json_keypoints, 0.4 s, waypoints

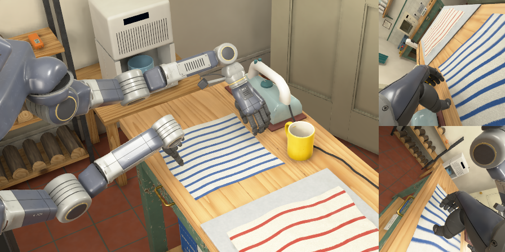R 325 397 71, 24 23 -94, -65 76 3, 50, tips 14 15 124, 21 79 125, 4 80 125, -12 80 122, -28 82 109. L 506 592 62, 13 12 -98, -69 72 -1, 50, tips 15 -15 124, 21 -79 125, 4 -79 125, -12 -80 122, -28 -82 109. Camera 813 -798 1192, -27 74 -62, 95 29 -7
{"right": {"points": [296.4, 368.4, 184.0, 347.4, 370.1, 70.0, 302.2, 423.0, 71.8], "thumb": [14.5, 14.6, 124.1], "index": [21.0, 78.9, 125.1], "middle": [4.0, 79.7, 124.8], "ring": [-12.4, 79.9, 121.7], "little": [-27.6, 81.7, 109.3]}, "left": {"points": [489.8, 577.5, 180.1, 481.6, 617.0, 61.8, 529.9, 566.9, 62.2], "thumb": [14.9, -14.5, 124.1], "index": [21.0, -78.9, 125.1], "middle": [4.1, -79.2, 124.6], "ring": [-12.4, -79.7, 121.6], "little": [-27.5, -81.7, 109.3]}}

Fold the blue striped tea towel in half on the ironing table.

{"right": {"points": [290.0, 381.9, 174.6, 342.5, 387.5, 61.3, 293.6, 437.3, 62.7], "thumb": [14.6, 14.3, 124.1], "index": [21.0, 79.3, 124.9], "middle": [4.1, 79.1, 124.6], "ring": [-12.5, 79.5, 121.7]}, "left": {"points": [489.7, 577.2, 179.8, 481.4, 616.7, 61.6, 529.8, 566.5, 62.0], "thumb": [15.0, -14.2, 124.1], "index": [20.9, -79.3, 124.9], "middle": [4.1, -79.3, 124.6], "ring": [-12.4, -79.5, 121.6]}}
